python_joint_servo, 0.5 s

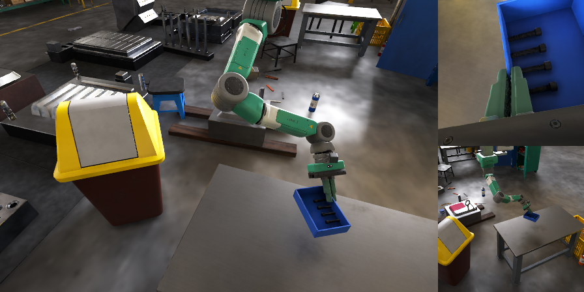R joints 99 67 -120 106 6 -69 -82, 377 -396 118, 37 -65 -66, -87 -50 0, 4. Torso joints 42. Camera 175 -975 775, -24 71 -67, 94 33 1
arm.servo_j([1.729, 1.165, -2.086, 1.843, 0.101, -1.206, -1.439])
arm.gripper.move(0.004)
torso.move(0.042)

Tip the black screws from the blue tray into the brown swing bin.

arm.servo_j([1.809, 1.177, -2.077, 1.888, 0.125, -1.290, -1.400])
arm.gripper.move(0.001)
